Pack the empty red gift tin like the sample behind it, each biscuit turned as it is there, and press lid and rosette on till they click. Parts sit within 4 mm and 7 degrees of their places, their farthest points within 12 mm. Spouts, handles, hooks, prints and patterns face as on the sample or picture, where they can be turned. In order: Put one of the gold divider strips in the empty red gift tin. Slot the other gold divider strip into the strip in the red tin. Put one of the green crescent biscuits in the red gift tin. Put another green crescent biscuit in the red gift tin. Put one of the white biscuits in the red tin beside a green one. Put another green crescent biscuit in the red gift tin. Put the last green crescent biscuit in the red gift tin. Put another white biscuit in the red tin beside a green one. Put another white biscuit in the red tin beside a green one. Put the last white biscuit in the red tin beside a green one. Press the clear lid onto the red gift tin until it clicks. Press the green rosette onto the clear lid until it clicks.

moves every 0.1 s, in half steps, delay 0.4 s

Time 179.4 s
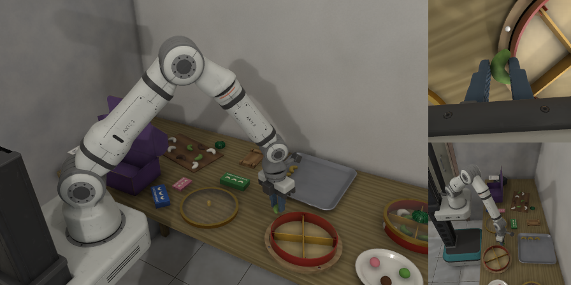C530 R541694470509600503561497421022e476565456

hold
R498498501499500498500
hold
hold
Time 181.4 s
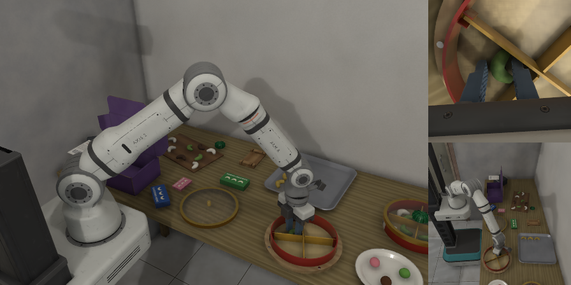C530 R550703457500600500552500414029e486575450

R450478587506488469500
R442484603509486470504
R435490607509486477500
R431494608508486487500
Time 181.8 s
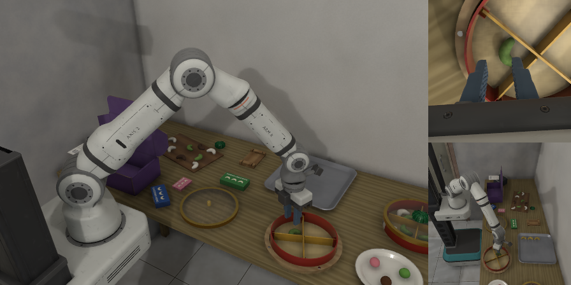C530 R547693463509600502554496416029e477565454

R429500609507484495500
R427502610504484502500
R426504608503484505500
R426504608503486505500
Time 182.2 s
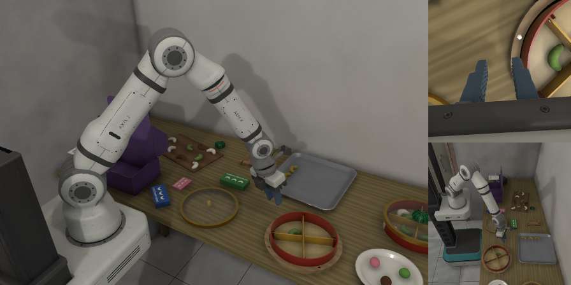C530 R534690484527596508560490421029e466557463

R426504608503486505500
R427504610505484504500
R426506608504484502500
R426508608502484503500
